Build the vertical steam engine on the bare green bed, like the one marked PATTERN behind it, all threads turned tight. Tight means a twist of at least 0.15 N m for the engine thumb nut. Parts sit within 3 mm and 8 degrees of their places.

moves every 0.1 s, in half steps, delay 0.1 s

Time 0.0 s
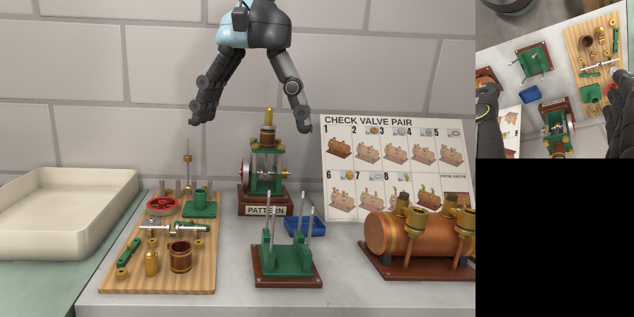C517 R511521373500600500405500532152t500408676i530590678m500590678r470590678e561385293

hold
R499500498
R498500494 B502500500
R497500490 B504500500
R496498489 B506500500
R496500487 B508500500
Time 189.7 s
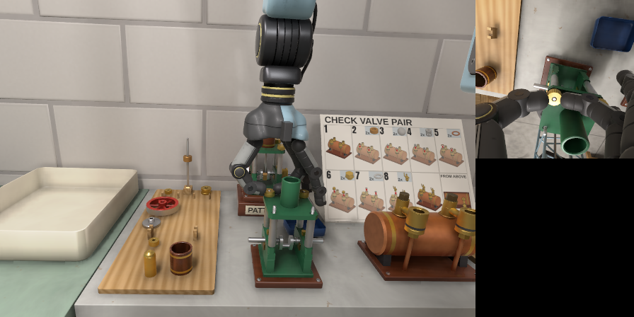C517 R523559380500600500598500519014t500480657i530595676m500517659r470595676e532382337

R500500500t500512493m500480488
Rt500504498m500492497
Rt500499500m500499500
Rm500501500
R499498498t500499500
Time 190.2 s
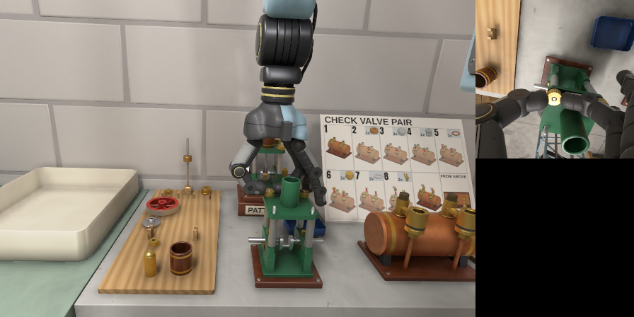C517 R523559380500600500598500519015t500479657i530595676m500518660r470595676e531382337

R497492499
R492468501499500498500t500498500m500501500
R477446501499498498500t500494500i500504498m500505499r500504498
R442450502501496497500i500516492m500506500r500516491
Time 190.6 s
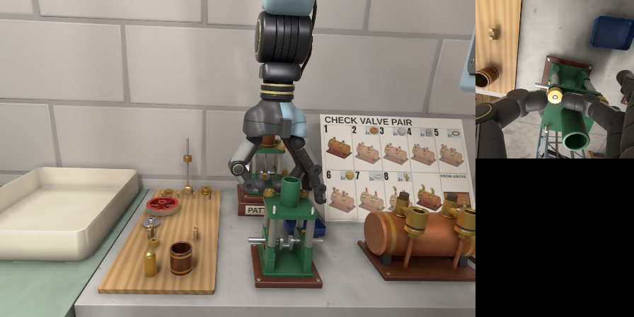C517 R522555381500600500598500519018t500478657i530595676m500519660r470595676e530379332

R411472503501492496500i500517491r500520489
R390492504500490494500i500516490r500519488
R386500505501490496500t500499501i500513491r500513490
R388500504503490495500i500512491r500506495
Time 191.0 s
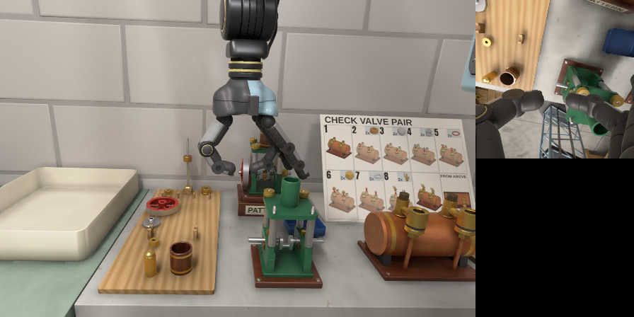C517 R503550381503600500597497525028t500473657i530614666m500525660r470617663e516381323

R391500506503490495500i500508493r500505496
R389500506503490497500i500504496r500505496
R391504506501492497500i500503497r500505496
R399512505501492497500i500503497
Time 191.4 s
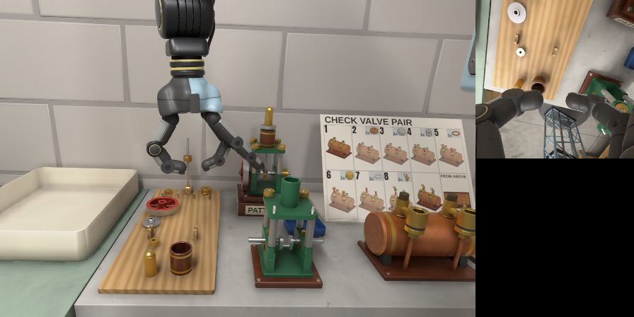C517 R480550383506600502595493531029t500473658i530620661m500525660r470622660e502390316

R409530504501492497500i500503497
R442556502501494497500i500503497
R475578502i500503497
R498588501i500503497
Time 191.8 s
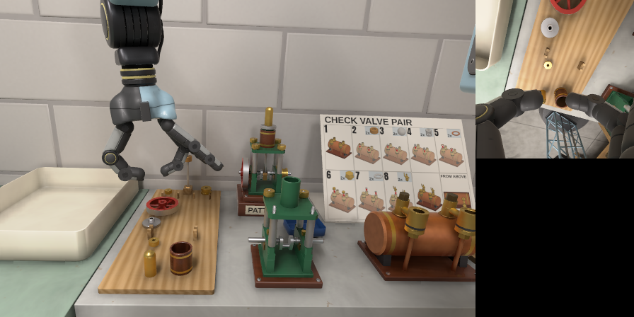C517 R464558384509600503593490536029t500473658i530619662m500525660r470624657e493403316

R502590499i500503497
R502588499i500507494
R502584499
R502570499i500507493
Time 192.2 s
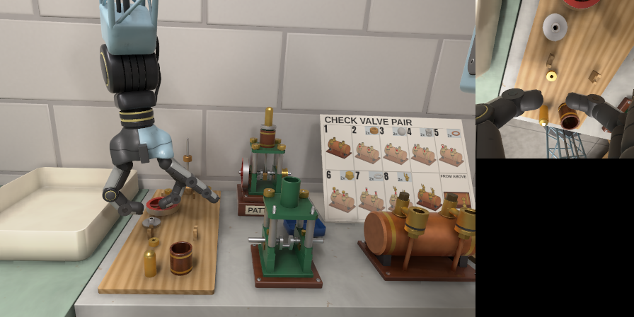C517 R464577384509600502593491536029t500473658i530620661m500525660r470625657e490416321

R502552499i500503497
R500526500i500502498
R500508500i500503498
Ri500504496
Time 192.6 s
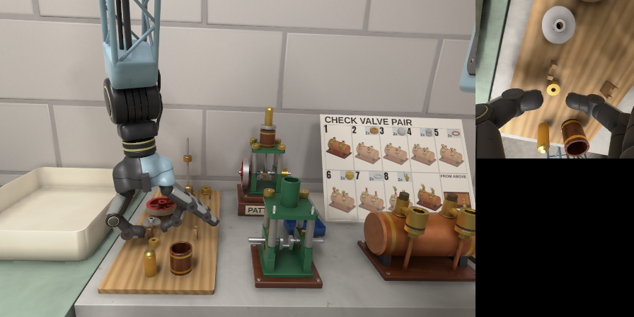C517 R464586384509600503593491536029t500473658i530622659m500525660r470625657e489422322

Ri500502498
R502502499
R503514501
R503528501t500502500m500499501
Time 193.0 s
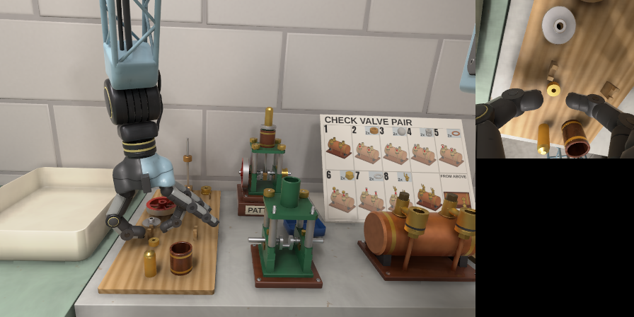C517 R464587384508600503593491535029t500473658i530625657m500525660r470625657e489423323

R503534501t500506500m500495501
R502530499t500509500m500492500
R500516500501498502500t500504500m500494500
Rt500499500m500498500
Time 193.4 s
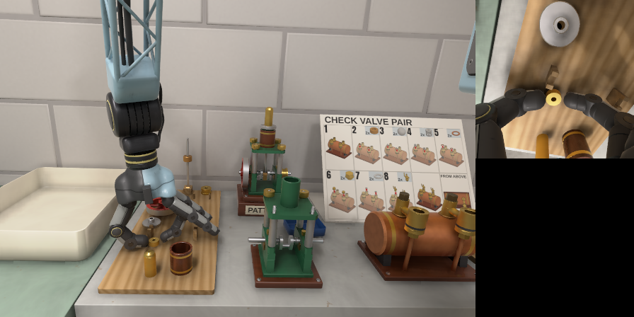C517 R464593384508600503593491536018t500479658i530625657m500520661r470625657e488427324

Rt500498499i500498501m500496498r500499501
Rt500500499i500494505m500494497r500495504
Rt500502499i500493506m500493496r500493506
Rt500503499i500492506m500493497r500492506
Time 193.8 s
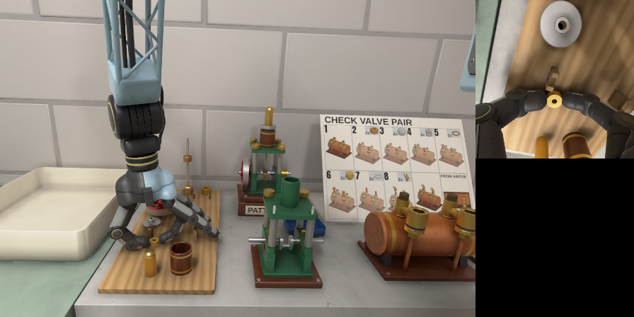C517 R464593384508600503593492536018t500478657i530621660m500519660r470621660e489427325

Ri500492506r500492506
Rt500503500i500492506r500492506
Ri500492505r500492505
Ri500492505r500492505
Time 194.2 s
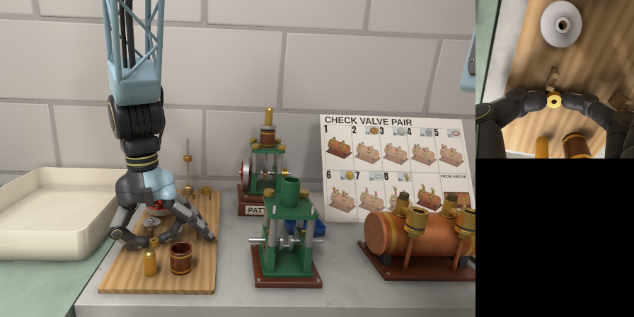C517 R464593384508600503593492536017t500478657i530610668m500518660r470611668e489427325

R502496499i500492505r500492505
R501470497i500492505r500492505
R499440498t500503499i500492505r500492505
R500416500t500505498i500493503
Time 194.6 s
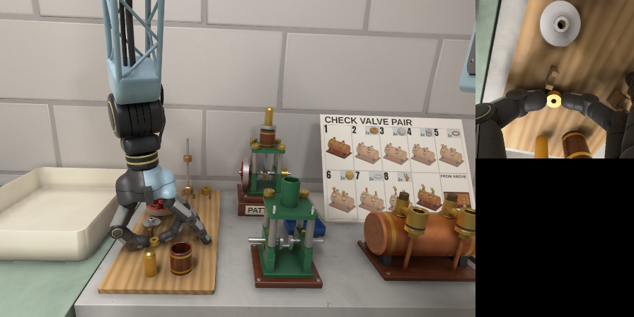C517 R464589384508600503593492536017t500477658i530602673m500518660r470602673e489422323

R502410499
R502410499
R500410500t500504498i500498501
R504410499
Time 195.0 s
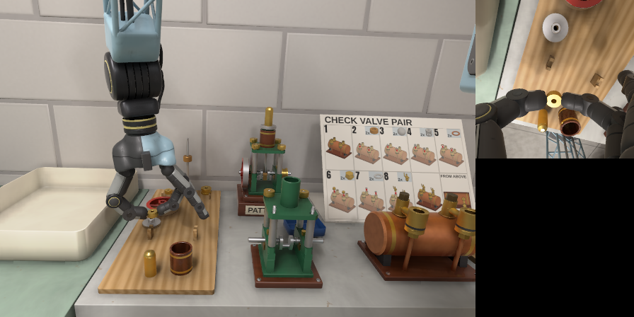C517 R464571384507600503593492536017t500478658i530596676m500518660r470598675e493407318

R508410499
R529416493499496498500
R553426487499492498500
R579448479499486498500
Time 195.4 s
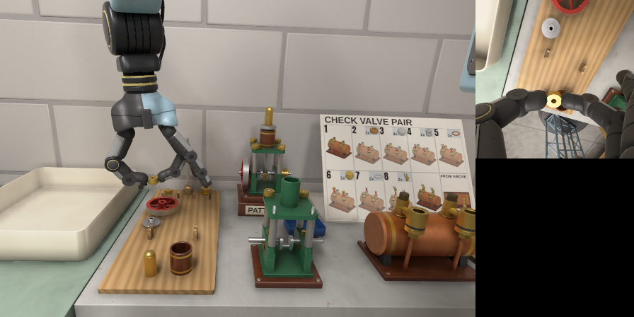C517 R468553383508600504592491538017t500478658i530594676m500518660r470598675e499393314

R597466475500484500500
R605480473498482501500
R607482474497484499500
R609484473499482498500
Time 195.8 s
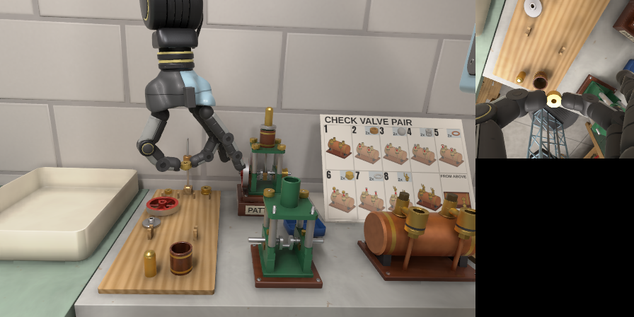C517 R488546378507600504587492549017t500478658i530594676m500518660r470598675e511380315

R607484472499482498500
R607484472499482498500
R607484474499484498500
R607484472500484500500
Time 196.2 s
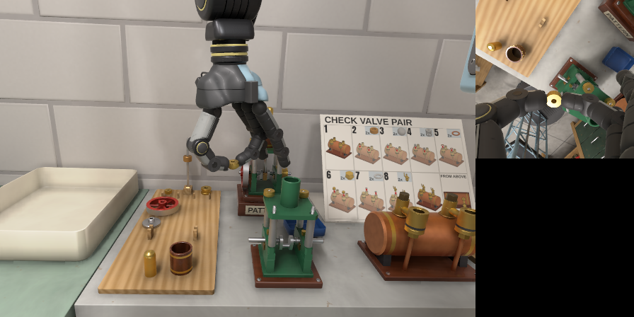C517 R510543372507600506580491560017t500478658i530594676m500518660r470598675e524370317

R607484472498484501500
R605494475497484499500
R600510476499484498500
R572540481499488498500
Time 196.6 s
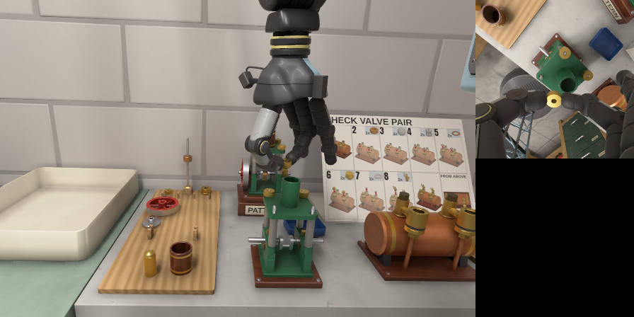C517 R532541366506600506572492569017t500478658i530594676m500518660r470598675e538364321

R544564488497492499500
R520568496
R504554501
R499528498
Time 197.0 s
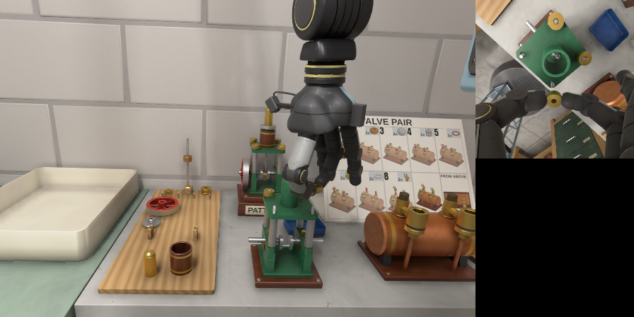C517 R540553364506600505569492572017t500478658i530594676m500518660r470598675e539372332

hold
R502500499
hold
R500500500
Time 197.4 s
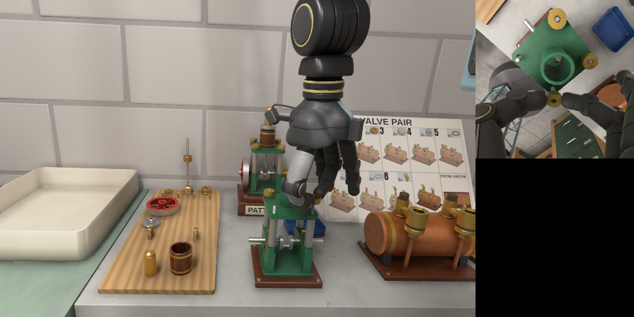C517 R540555364506600505569492572017t500478658i530594676m500518660r470598675e538373333

R498502501495502504500
R498504501488502508500
R503508503488502508500
R501510504
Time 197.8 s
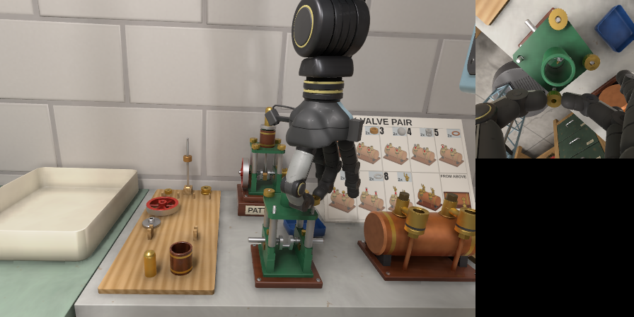C517 R540556364503600500570498572017t500478658i530594676m500518660r470598675e545374337

R497512499
R497512499
R503512501
R502510499
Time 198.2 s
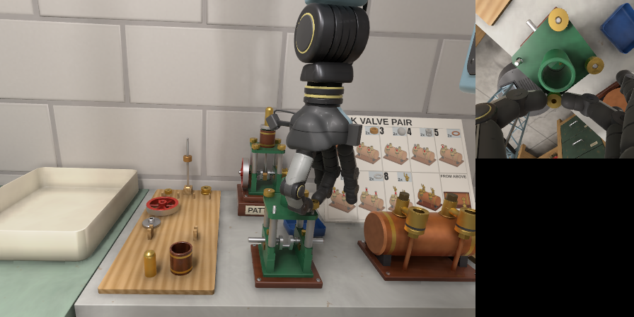C517 R540558364502600499570500572017t500478658i530594676m500518660r470598675e546376340

R500506500
hold
hold
Rt500502499m500497499
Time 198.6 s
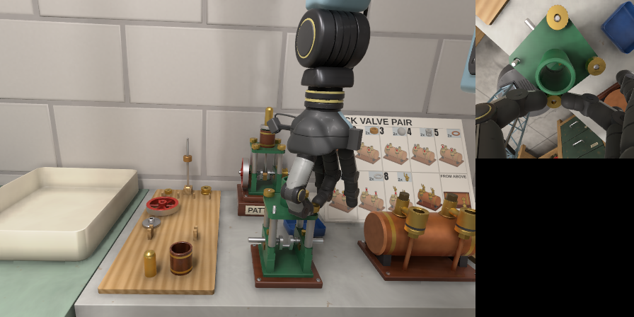C517 R540559364502600499570500572017t500478657i530594676m500518659r470598675e546377340

Rt500501500m500500501
R500502500501500502500t500499500m500501500
hold
R504500499503500501500t500498500m500501499
R508500498503500501500m500501500
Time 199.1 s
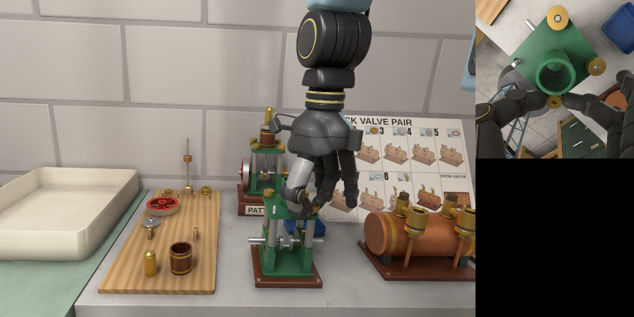C517 R540559364501600499570500572020t500476657i530594676m500520660r470598675e547377341

R523500495t500498500m500502500
R535500499501500502500t500498500m500501500
R509498520
R470498539
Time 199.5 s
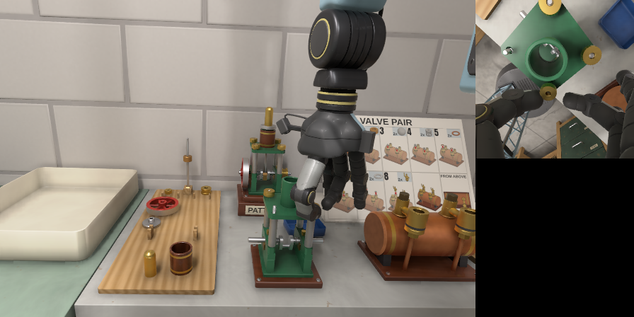C517 R544559364500600500569500572027t500471659i530594676m500521660r470598675e551376342

R448500521t500504498
R455502485t500507497
R495500453t500504499i500509496m500501500r500507496
R534498449i500517491r500514491
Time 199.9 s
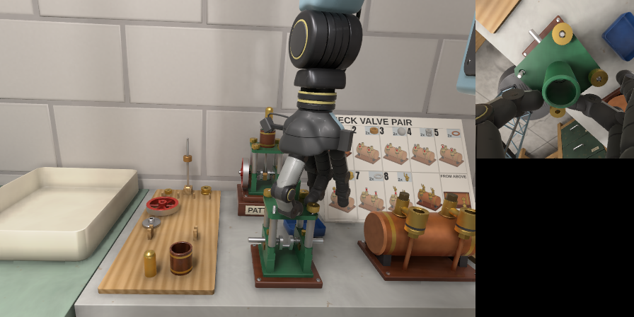C517 R536559364500600501569499572027t500475657i530596676m500525661r470600675e545377340

R556500478t500501501i500517490r500514491
R545500517i500511493m500493498r500511493
R505500549i500509493m500498499r500509493
R465500549i500509493r500508493
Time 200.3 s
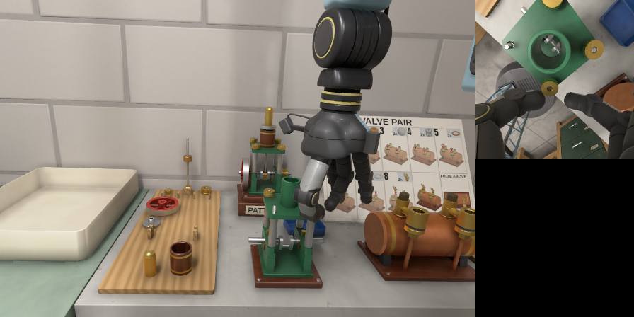C517 R544560364500600500569501572026t500473658i530614665m500522660r470616665e551376343

R445498524r500506495
R456500487t500507498
R495500453t500503499i500503498m500500501r500503498
R534498449i500503497r500502498
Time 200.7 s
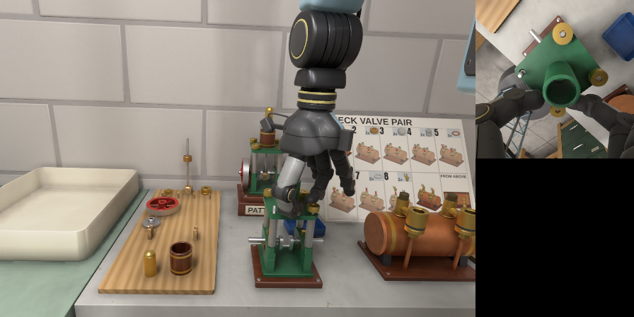C517 R536559364500600501569499572027t500475658i530621660m500526661r470622659e545376340

R556500478i500502498
R546502519m500493497
R505500549i500502499r500501499
R465500549m500500499r500501499
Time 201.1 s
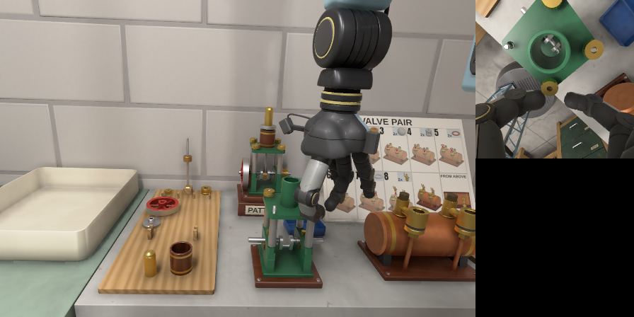C517 R545560364500600499569501572026t500473659i530624657m500522660r470623658e551376343

R445498524
R456502487
R495500453
R534498449
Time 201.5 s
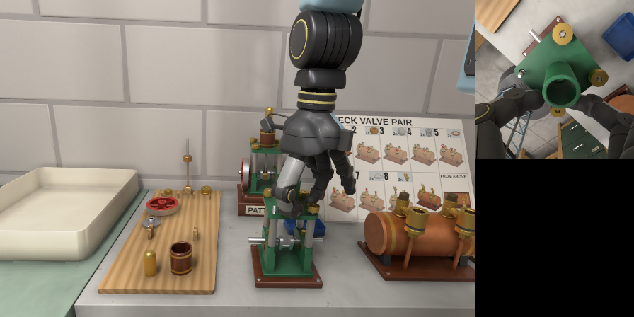C517 R536560364500600501570500572028t500475658i530624657m500526661r470624657e545377340

R554500478r500501500
R546500519m500492498
R505498549m500497500
R465500549m500499500
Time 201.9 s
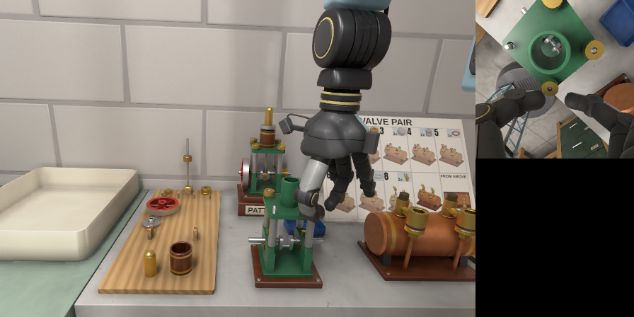C517 R544559364500600500569501572026t500473659i530624657m500522660r470625657e551376342

R445500524
R456502487
R497500453
R536496449i500500499
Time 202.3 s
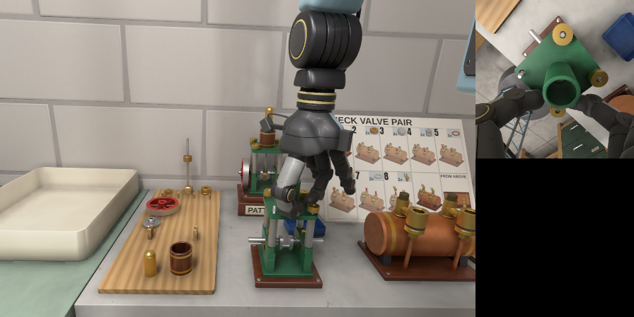C517 R536559364500600501570500572028t500475658i530624657m500526661r470625657e545377340

R556500478
R544500519i500501499m500493498
R505500549
R465500549m500499500e484510503
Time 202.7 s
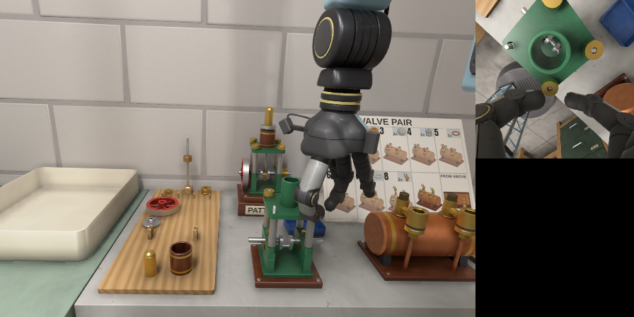C517 R544559364500600499569501572026t500473659i530625656m500522660r470625657e551376342

R445500524e465506490
R456502487t500506498m500501500
R495500453
R536496449
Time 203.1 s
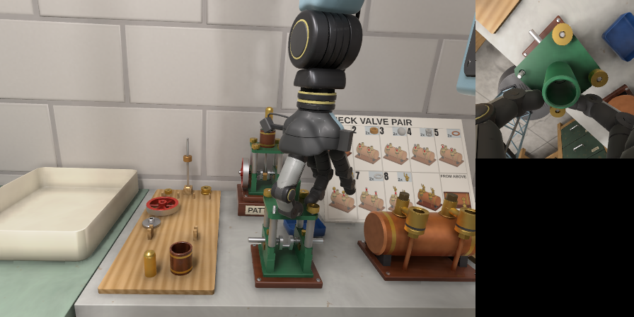C517 R536559364500600501570500572027t500475658i530625657m500526661r470625657e545377340

R556500478m500496499
R544502519m500492497
R503500549m500497499
R465500549
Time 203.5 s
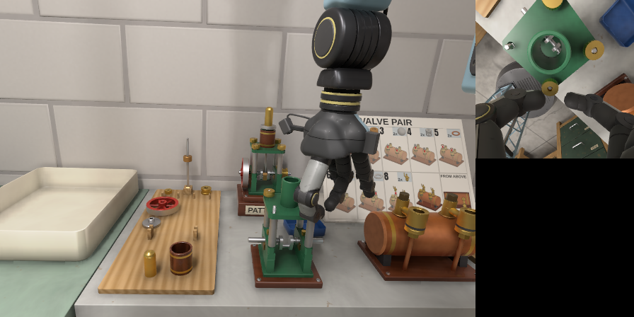C517 R544560364500600499569501572026t500473659i530625657m500522660r470625657e552376343

R447498523m500501500
R458502486
R495500453
R534498449
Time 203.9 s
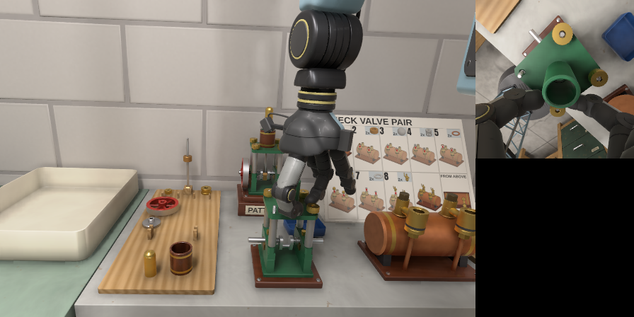C517 R537560364500600501569500572028t500475658i530625657m500526661r470625657e545377340

R554500478m500496499
R546500519m500492498
R505498549m500497500
R467500548
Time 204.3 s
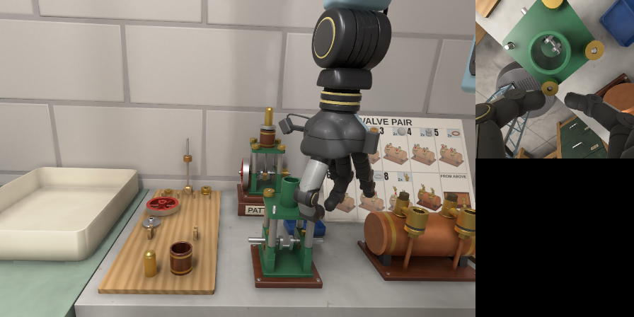C517 R544559364500600499569501572026t500473658i530625657m500522660r470625657e552376342

R445500524m500501500
R456502487t500506498
R495500453
R536498449t500501500
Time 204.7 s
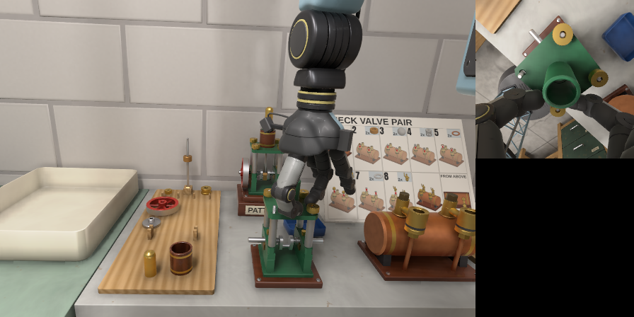C517 R536559364500600501569500572028t500475658i530625657m500526661r470625657e545377340

R556500478m500496499
R544500519m500492498
R503500549m500497499
R465500549
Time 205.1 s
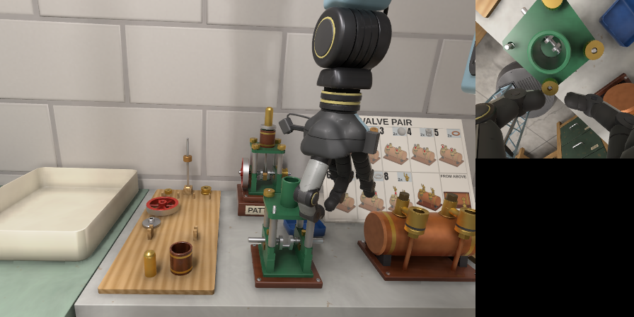C517 R544559364500600500569501572026t500473659i530625657m500522660r470625657e551376342

R447500523
R458502486t500506498m500501500
R495500453
R530498450t500501499
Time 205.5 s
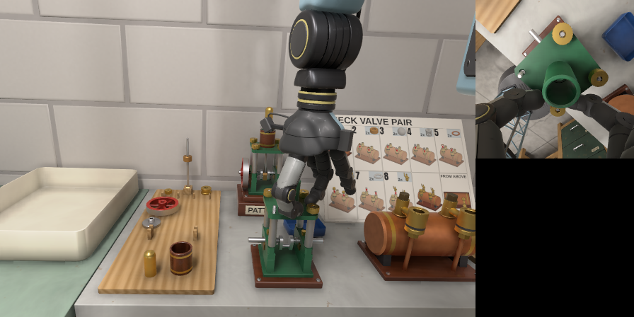C517 R536559364500600501570500572027t500475658i530625657m500526661r470625657e545377340

R534500481
R510500518m500492498
R497500528m500496499
Rm500499499
